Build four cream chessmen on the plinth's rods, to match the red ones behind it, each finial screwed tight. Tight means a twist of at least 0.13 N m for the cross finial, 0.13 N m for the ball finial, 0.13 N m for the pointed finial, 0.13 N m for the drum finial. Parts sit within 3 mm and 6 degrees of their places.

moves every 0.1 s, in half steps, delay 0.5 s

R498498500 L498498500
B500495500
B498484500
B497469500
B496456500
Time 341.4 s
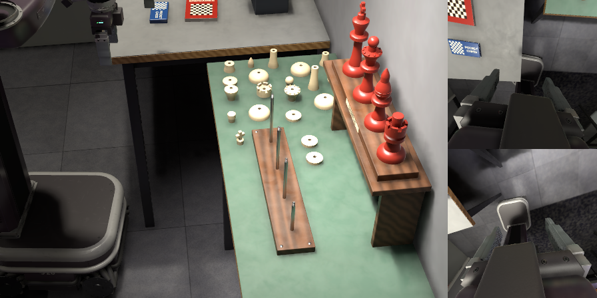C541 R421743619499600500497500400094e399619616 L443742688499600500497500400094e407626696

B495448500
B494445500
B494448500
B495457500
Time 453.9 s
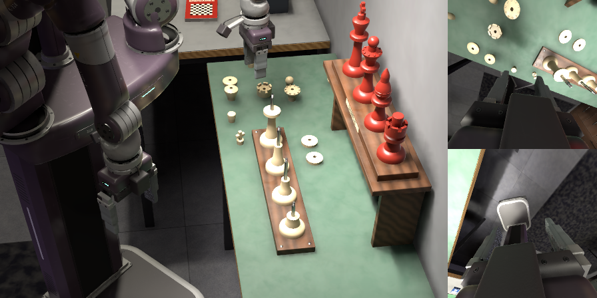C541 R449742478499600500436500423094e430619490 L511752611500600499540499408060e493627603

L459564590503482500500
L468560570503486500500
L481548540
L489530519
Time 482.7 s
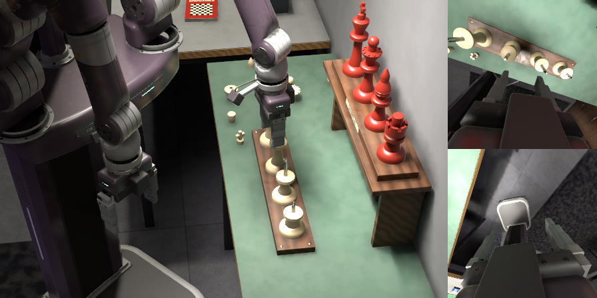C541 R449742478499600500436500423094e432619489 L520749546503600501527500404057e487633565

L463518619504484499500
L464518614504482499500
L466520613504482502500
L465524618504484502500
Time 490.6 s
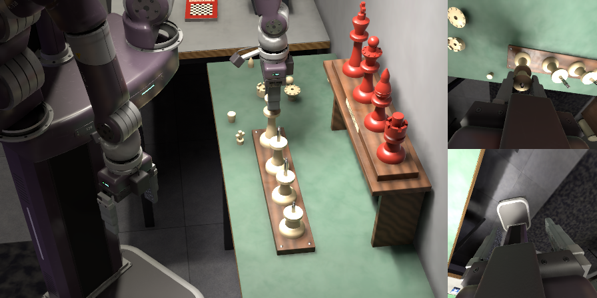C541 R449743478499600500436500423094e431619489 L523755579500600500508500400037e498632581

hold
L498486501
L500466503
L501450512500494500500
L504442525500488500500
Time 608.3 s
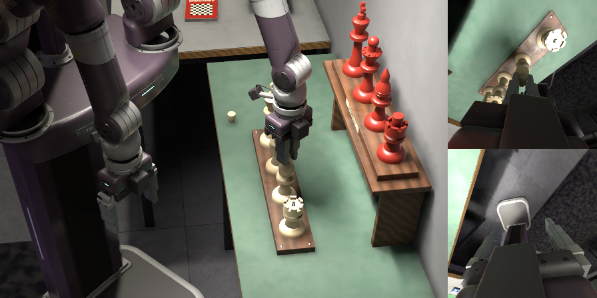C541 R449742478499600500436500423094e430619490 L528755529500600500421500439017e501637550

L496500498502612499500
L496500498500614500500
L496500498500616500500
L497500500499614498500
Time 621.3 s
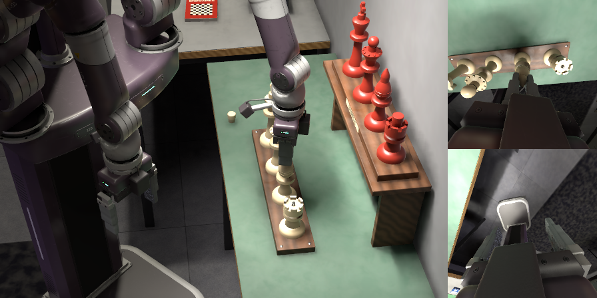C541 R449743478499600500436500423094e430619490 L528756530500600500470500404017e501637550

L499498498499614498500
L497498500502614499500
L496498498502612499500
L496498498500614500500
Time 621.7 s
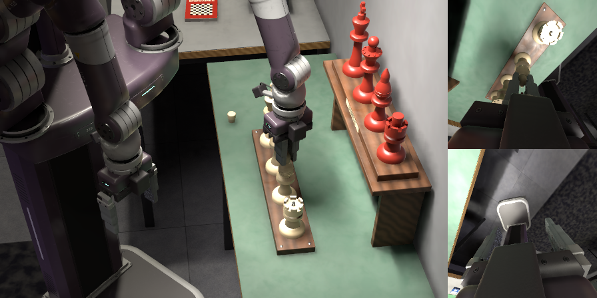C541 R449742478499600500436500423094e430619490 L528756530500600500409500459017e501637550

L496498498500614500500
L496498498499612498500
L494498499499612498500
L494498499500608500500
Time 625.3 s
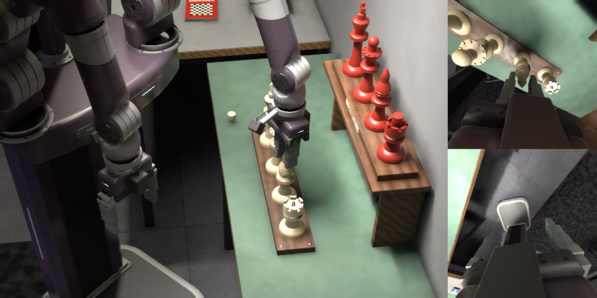C541 R449743478499600500436500423094e430619490 L528756530500600500554500416030e501638550

L497498500500460500500
L497498500500486500500
hold
hold
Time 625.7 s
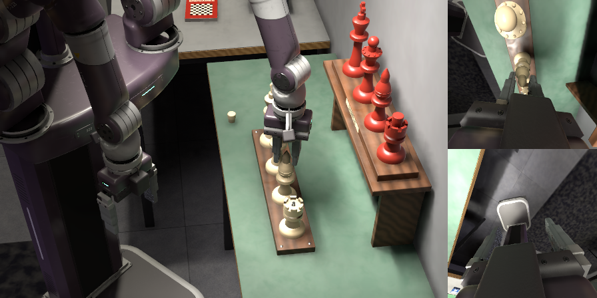C541 R449743478499600500436500423094e430619490 L528756530500600500598500482030e501637550

hold
L497498500500528500500
L497498500500558500500
L497498500500584500500
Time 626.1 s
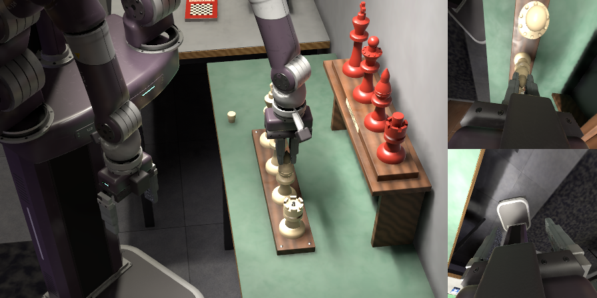C541 R449743478499600500436500423094e430619490 L528756530500600500600500508017e501637550

L497498500499602498500
L497498500500610497500
L497498500502610499500
L497498500500610500500
L497498500500608500500
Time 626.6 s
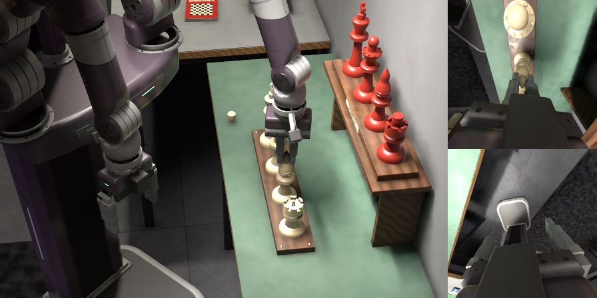C541 R449743478499600500436500423094e430619490 L528756530500600500598500480017e501637550

L497498500500610500500
L497498500502608499500
L497498500502608499500
L497498500502610499500
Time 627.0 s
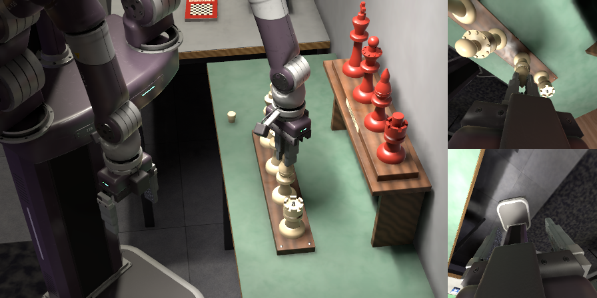C541 R449743478499600500436500423094e430619490 L528756530500600500552500415017e501637550

L497498500500610500500
L497498500502608499500
L497498500502610499500
L497498500502610499500
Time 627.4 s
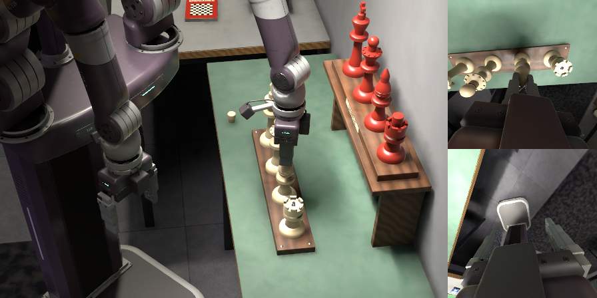C541 R449743478499600500436500423094e430619490 L528756530500600500473500404017e501637550

L497498500502610499500
L497498500502604499500
L497498500500496500500
hold
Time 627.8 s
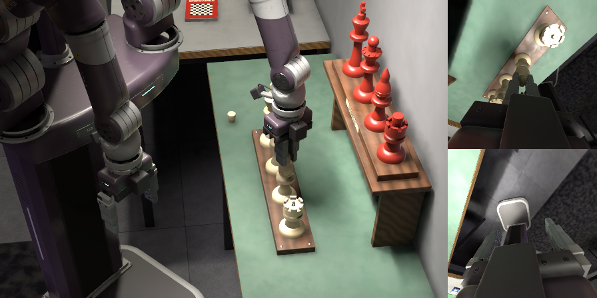C541 R449743478499600500436500423094e430619490 L528756530500600500411500454017e501637550

hold
hold
hold
L498498501500522500500
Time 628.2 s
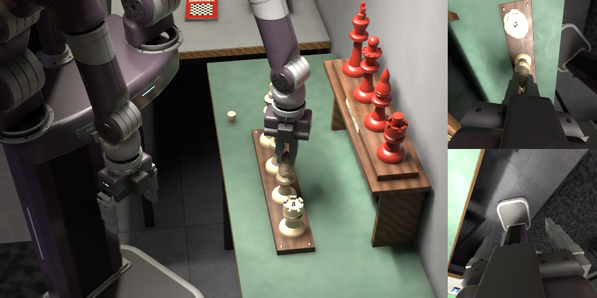C541 R449743478499600500436500423094e430619490 L528756530500600500402500522017e501637550

L498498501500548500500
L498498501500574500500
L498498501502594499500
L498498501502604499500
L498498501499608498500
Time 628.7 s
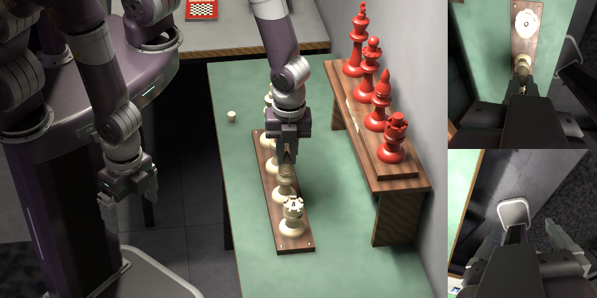C541 R449743478499600500436500423094e430619490 L528756530500600500400500501017e501637550

L498498501499606498500
L498498501500600500500
L497498500502564499500
hold
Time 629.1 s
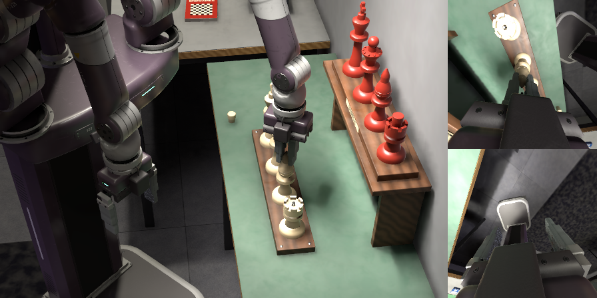C541 R449743478499600500436500423094e430619490 L528756530500600500414500550017e501638550

L498498501500504500500
hold
hold
L498498501500516500500
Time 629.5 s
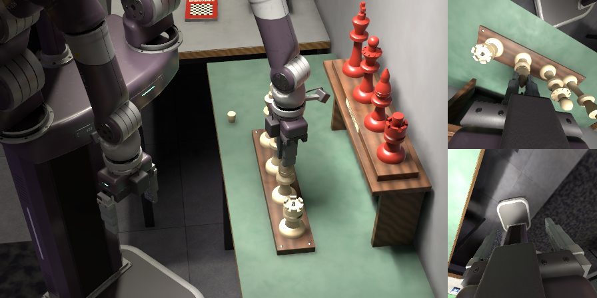C541 R449743478499600500436500423094e430619490 L528756530500600500479500598017e501637550

L498498501500532500500
L498498501499536498500
L497498500499534498500
L497498500500528500500
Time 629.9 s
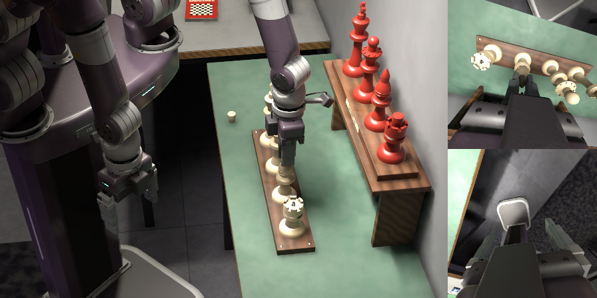C541 R449743478499600500436500423094e430619490 L528756530500600500484500599017e501637550

L498498501500518500500
L500498500500514500500
L500498500500514500500
L498498501500514500500
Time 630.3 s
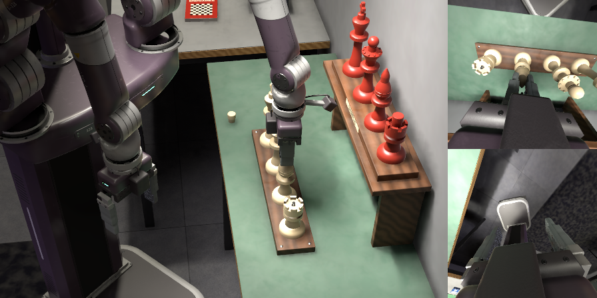C541 R449743478499600500436500423094e430619490 L528756530501600500505500600017e501637550

L497498500500512500500
L497498500500512500500
L498498501500496500500
hold
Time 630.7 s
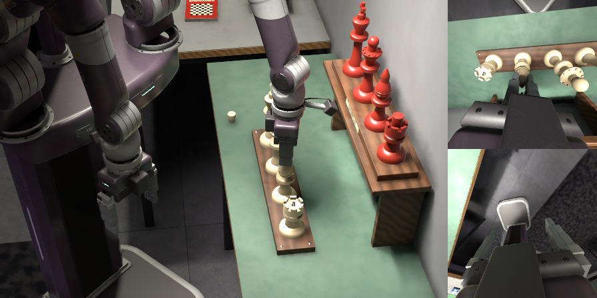C541 R449743478499600500436500423094e430619490 L528756530500600500518500598017e501637550

hold
hold
hold
L498498501500500500521
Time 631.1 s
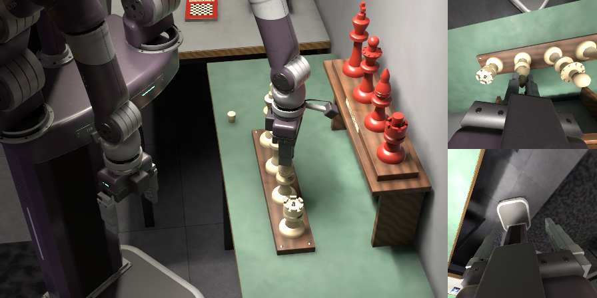C541 R449743478499600500436500423094e430619490 L528756530500600500527500596017e501637550

hold
hold
hold
L498490501
L497468502
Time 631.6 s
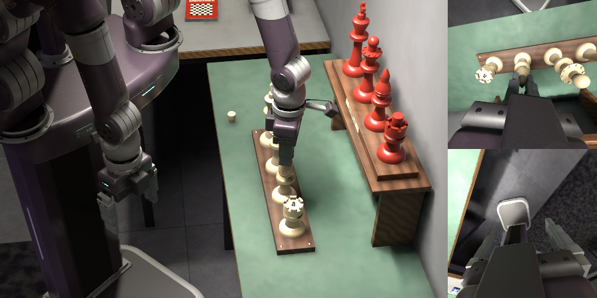C541 R449743478499600500436500423094e430619490 L528756530500600500523500597017e501637550

L492446509
L482432522500498500500
L472434539500492500500
L460458556500482500500
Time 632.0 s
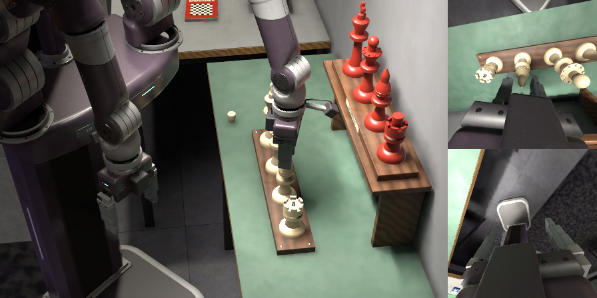C541 R449743478499600500436500423094e430619490 L528756530500600500523500597038e501637550

L449488572500474500500
L441518587501466502500
L436538597501458502503
L437548605501450502500
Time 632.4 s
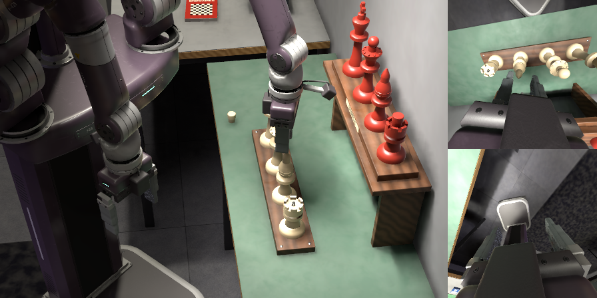C541 R449743478499600500436500423094e430619490 L526744533500600500522500598038e496630554

L442550605501444502500
Re502500499 L449554608501436502500e522534554
Re503500498 L458552606500430500504e516542566
L468548603502426499500
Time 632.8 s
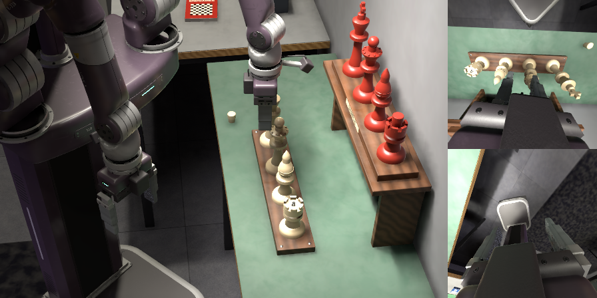C541 R449743478499600500436500423094e430619490 L515744549500600500500500600038e490623563

L473544596500426500500
L479544587500428500500
L485546585502428499500
L486550587504430499500
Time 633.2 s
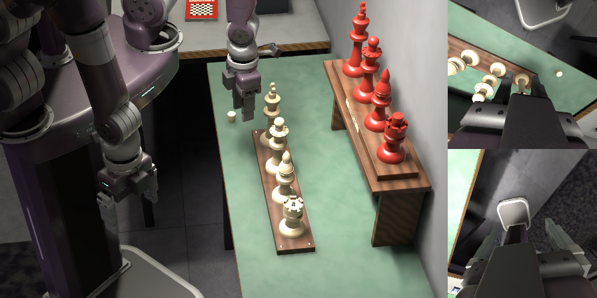C541 R449743478499600500436500423094e430619490 L504755572500600500458500591045e493628573

L488550575503438500500
L490546553503456500500
L494534528504476499500
L497518510
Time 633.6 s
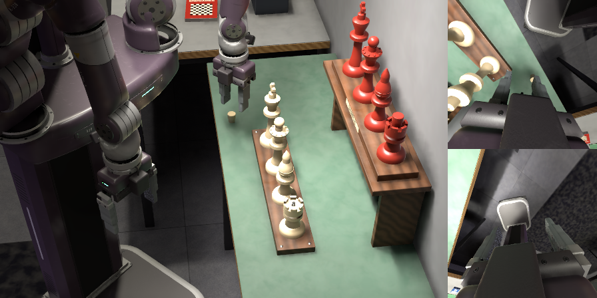C541 R449742478500600500436500423094e431619490 L500765592500600499417501556045e499637590

L498504501
hold
L497498500500500500500
hold
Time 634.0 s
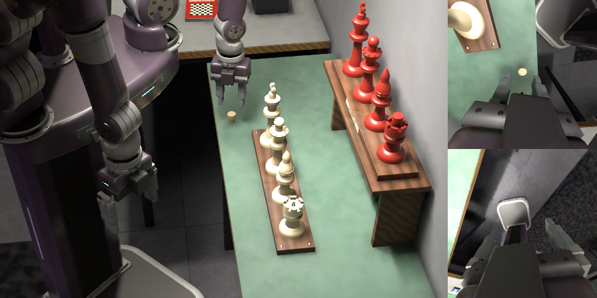C541 R449742479500600500436500423094e431619490 L498776606500600499402500520045e501647607

hold
L499514496
L499530493
L499536493
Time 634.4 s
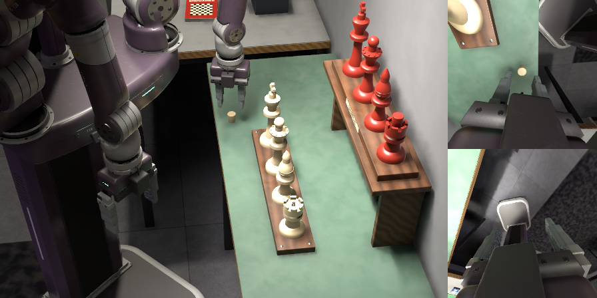C541 R449742478499600500436500423094e431619490 L498777606500600500402500518045e501650608

L499534496
L499526498
L499514498
L497506500
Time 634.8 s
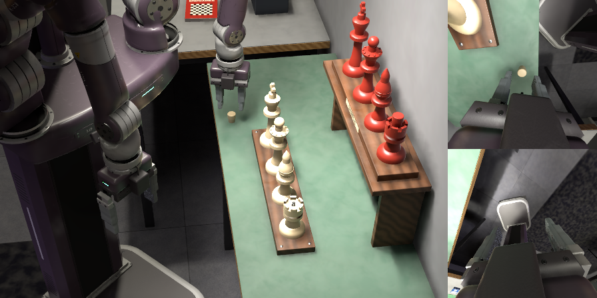C541 R449742478499600500436500423094e431619490 L498779606500600500402500518045e502651608

L497500500
hold
L500498500500500500471
hold
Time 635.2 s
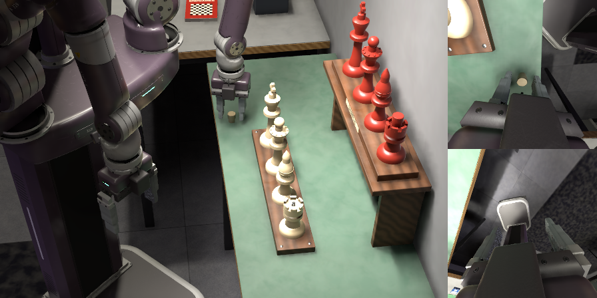C541 R449742478499600500436500423094e431619490 L498786605500600500402500518045e505659609

hold
hold
hold
L497498500500500500493
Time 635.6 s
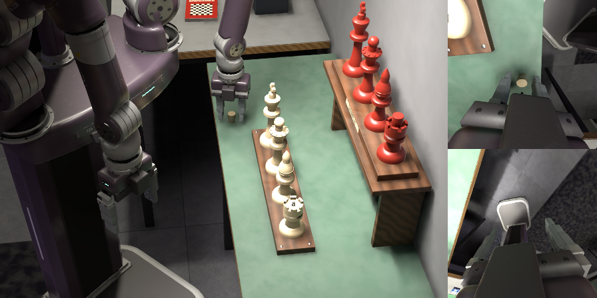C541 R449742478499600500436500423094e431619490 L498787605500600500402500518045e505660609

L497498500500500500504
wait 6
L499500498
hold
L499498498
hold
hold
L499474498
L499446496500502500500
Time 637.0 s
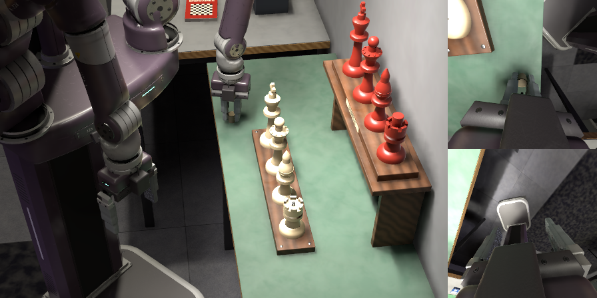C541 R449742478499600500436500423094e431619490 L498787605500600500402500518021e505660609

L502416483500510500500
L507394467500512500500
Re502500499 L512400453498480501500e469402438
Re500500500 L516416442497442500500e485418438
L520434431497424500500
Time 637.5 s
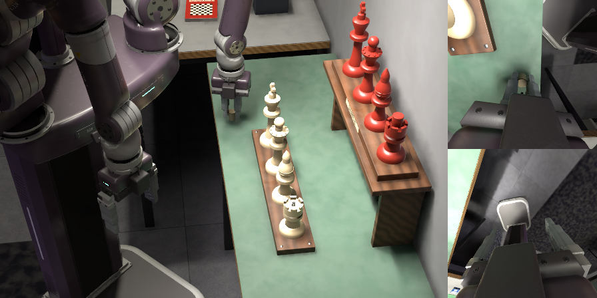C541 R449742479499600500436500423094e431619490 L499783605500600500402500518021e505658608

L524448423496420501500
L528460415496420501500
L531466410496420501500
L533470406497416500500
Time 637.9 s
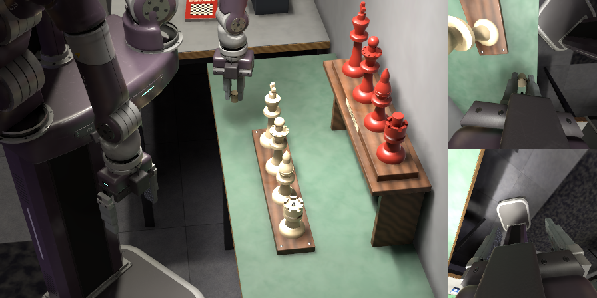C541 R449742478499600500436500423094e431619490 L501762597501600501400500509021e498638598

Re498500501 L532474404496414501500e507480431
L532476404496412501500e482490443
L533474409497408500500
L533472411499404498500
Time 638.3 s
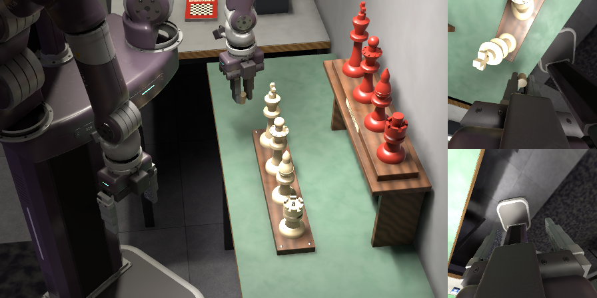C541 R449742478499600500436500423094e431619490 L506753581500600501412501452021e498627583

L525480415497408500500
L525484418497412500500
L524484420498410501500
L524484423497412500500
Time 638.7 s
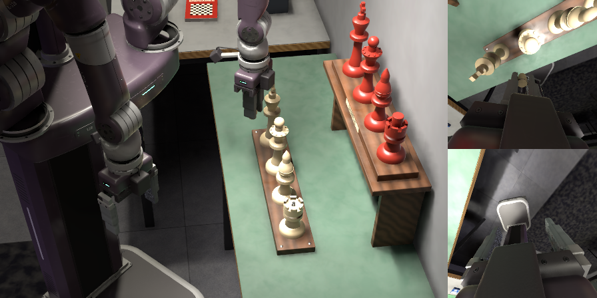C541 R449743478499600500436500423094e430619490 L512749561500600500457500410021e501623568

L521484423497410500500
L521486426497410500500
L522490427497410500500
L522498427497412500500
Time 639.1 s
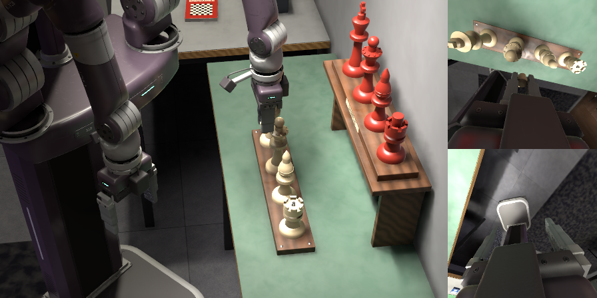C541 R449743478499600500436500423094e430619490 L518744543500600501524501403021e496622558

L523504429497412500500
L521516433497410500500
L519530437499412498500
L515546451499426498500
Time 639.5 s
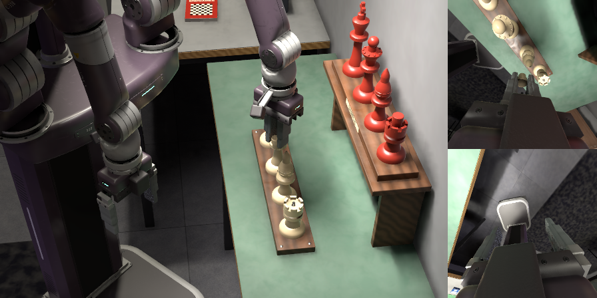C541 R449743478499600500436500423094e430619490 L523742527500600501580501439021e495624551

L510556464497442500500
L505556481497466500500
L501548492
L499528498
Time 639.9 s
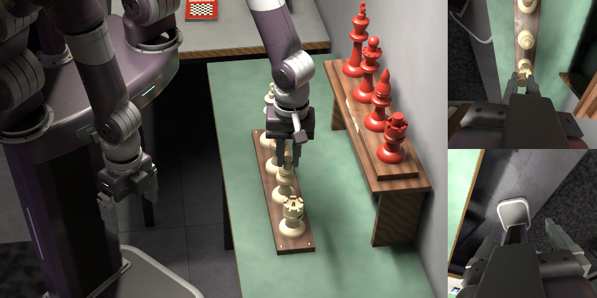C541 R449743478499600500436500423094e430619490 L528744512500600501600500502021e497630543

L498508501
hold
hold
hold
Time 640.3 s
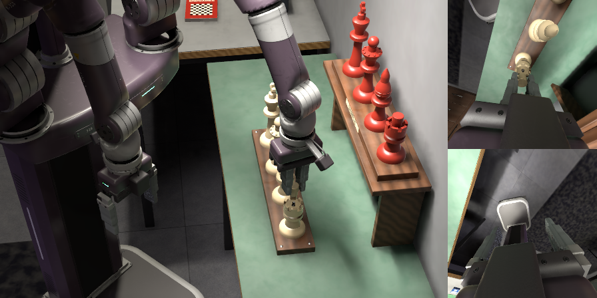C541 R449743478499600500436500423094e430619490 L530756505499600500593500537021e501641536

hold
L500502503
L501504504
L499504506
L498502504
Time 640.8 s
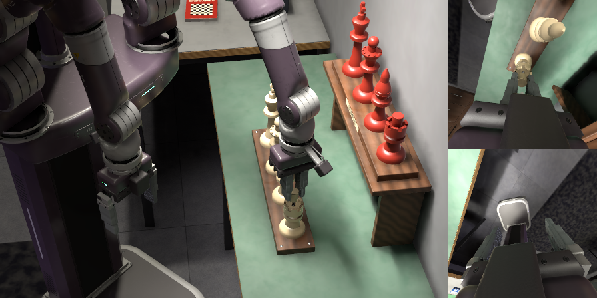C541 R449743478499600500436500423094e430619490 L530758505500600500593500536021e502644535

L498502501
hold
L498500501
hold
hold
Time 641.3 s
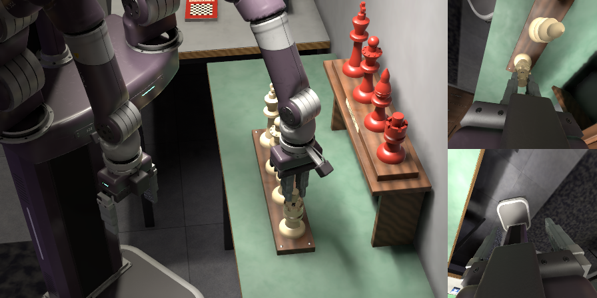C541 R449743478499600500436500423094e430619490 L530759505500600500593500536021e503644535

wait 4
L500498503
hold
hold
hold
L498500501
L498504501
L500506500
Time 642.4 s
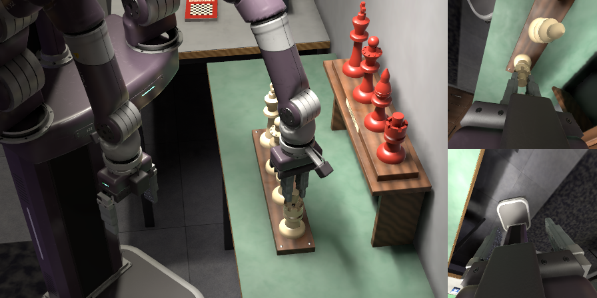C541 R449743478499600500436500423094e430619490 L530760506500600500593500536021e503645535

L500504500
L498502501
L498504501
L498504501
L498504501
hold
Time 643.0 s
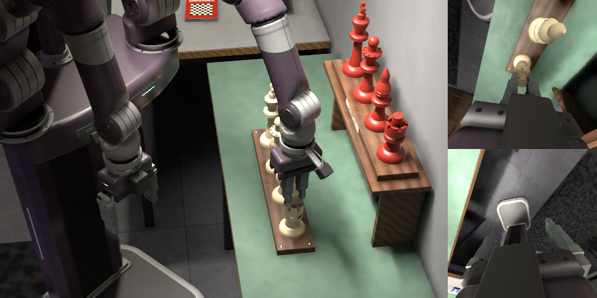C541 R449743478499600500436500423094e430619490 L531761506500600500593500536021e503646534

L498502501
hold
L498504501
L498506501
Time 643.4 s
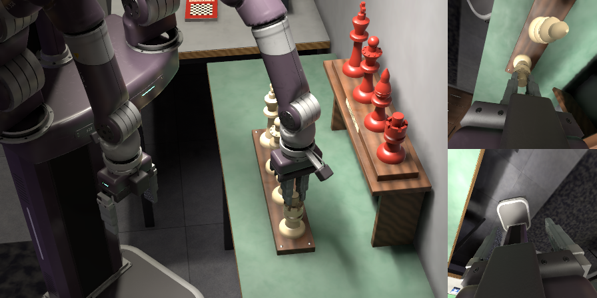C541 R449743478499600500436500423094e430619490 L531762505500600500593500536021e503646534

L498498501
hold
hold
hold
